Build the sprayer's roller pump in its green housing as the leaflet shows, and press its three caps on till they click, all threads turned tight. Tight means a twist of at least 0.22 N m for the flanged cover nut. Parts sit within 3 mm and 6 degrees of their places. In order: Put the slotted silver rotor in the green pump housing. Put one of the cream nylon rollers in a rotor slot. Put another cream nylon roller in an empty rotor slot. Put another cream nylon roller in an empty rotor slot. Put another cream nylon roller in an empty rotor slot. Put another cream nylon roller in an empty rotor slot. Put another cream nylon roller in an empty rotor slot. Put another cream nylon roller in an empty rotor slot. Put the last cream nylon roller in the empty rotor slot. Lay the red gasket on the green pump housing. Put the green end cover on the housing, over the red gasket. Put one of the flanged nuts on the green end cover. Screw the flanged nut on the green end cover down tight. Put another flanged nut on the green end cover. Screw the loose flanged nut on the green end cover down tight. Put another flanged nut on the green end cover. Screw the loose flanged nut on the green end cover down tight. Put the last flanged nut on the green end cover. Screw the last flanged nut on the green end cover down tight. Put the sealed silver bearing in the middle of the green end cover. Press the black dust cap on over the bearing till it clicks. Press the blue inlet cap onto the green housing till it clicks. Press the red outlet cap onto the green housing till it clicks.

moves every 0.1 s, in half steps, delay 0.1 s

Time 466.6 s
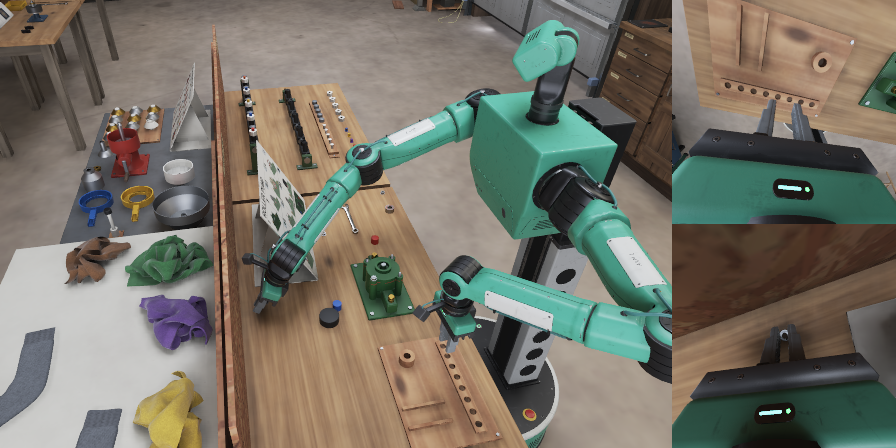C539 R447772490454589498494500600012e524695564 L567736432500600501473499596024e640663377

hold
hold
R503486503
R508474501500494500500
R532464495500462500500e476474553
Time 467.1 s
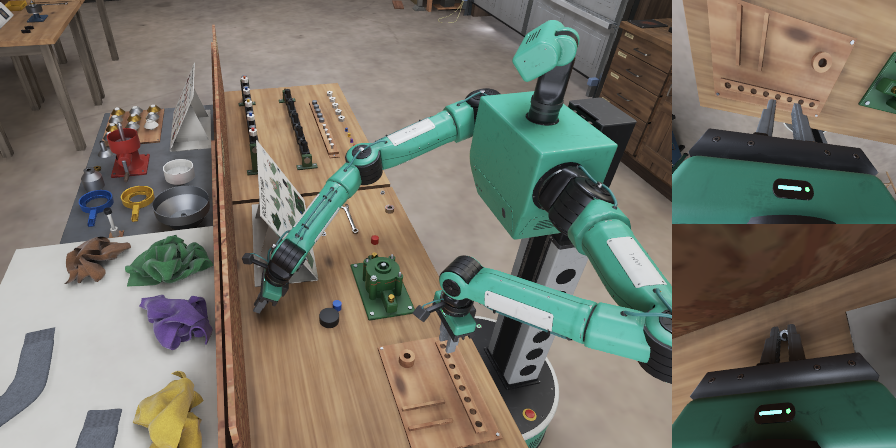C539 R447770490454589497494500600012e523694566 L567736432500600501473499596024e640663377

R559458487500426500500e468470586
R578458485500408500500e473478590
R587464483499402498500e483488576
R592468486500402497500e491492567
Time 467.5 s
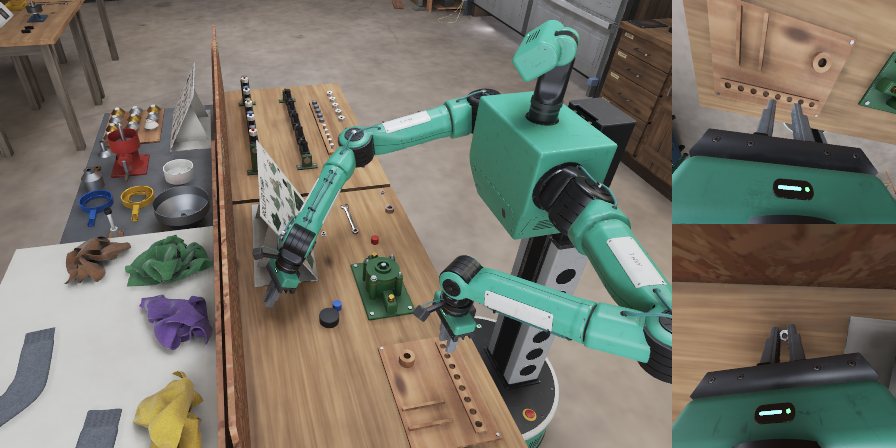C539 R461762487462589474442499581012e517688586 L567736432500600501473499596024e640663377

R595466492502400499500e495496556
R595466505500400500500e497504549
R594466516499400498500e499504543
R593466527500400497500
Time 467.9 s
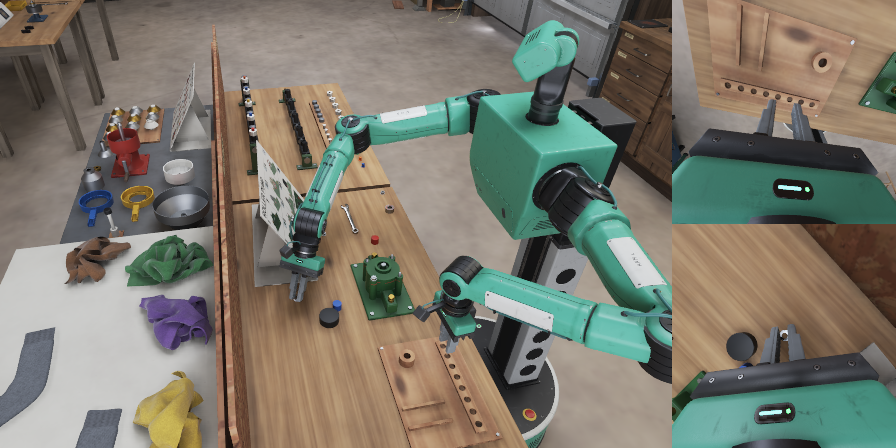C539 R481756487490589456402499519012e516687599 L567736432500600501473499596024e641663377

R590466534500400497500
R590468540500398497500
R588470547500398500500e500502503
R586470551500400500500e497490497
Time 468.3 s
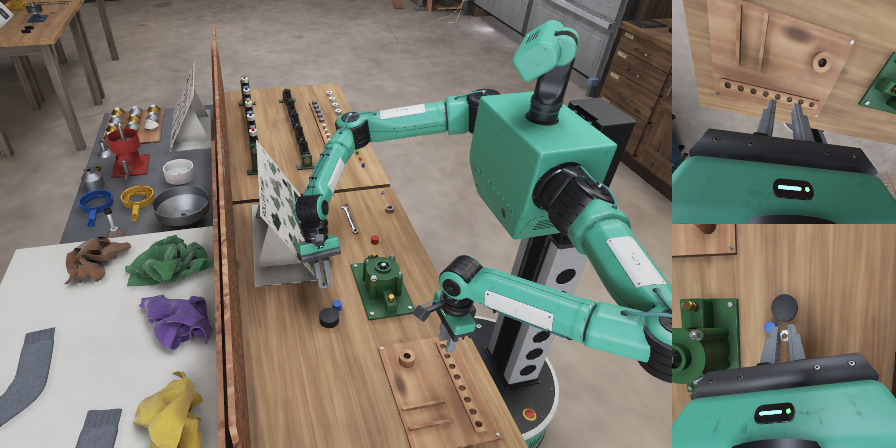C539 R501749494524589462416500446012e517688604 L567736432500600501473499596024e641663377

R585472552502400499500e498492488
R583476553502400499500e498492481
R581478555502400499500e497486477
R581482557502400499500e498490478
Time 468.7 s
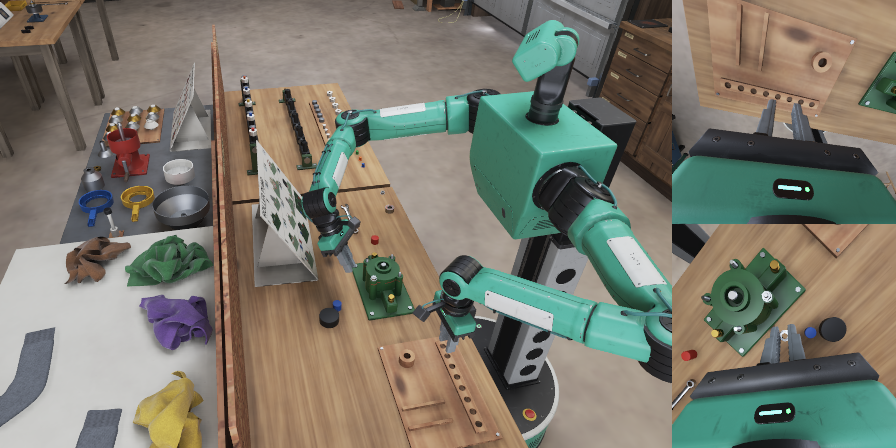C539 R519743506543590489476499403012e516685602 L567736432500600501473499596024e641663377

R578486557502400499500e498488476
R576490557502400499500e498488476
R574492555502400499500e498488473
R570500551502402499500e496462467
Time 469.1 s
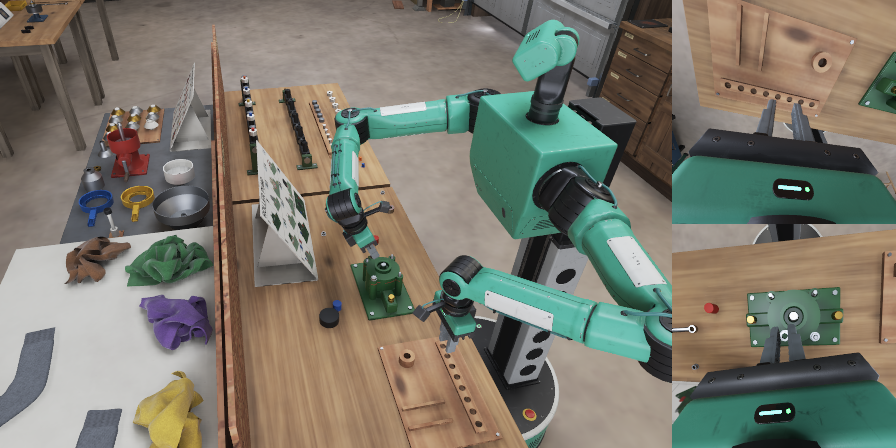C539 R535741518539589522550500413012e516682598 L567736432500600501473499596024e640663377

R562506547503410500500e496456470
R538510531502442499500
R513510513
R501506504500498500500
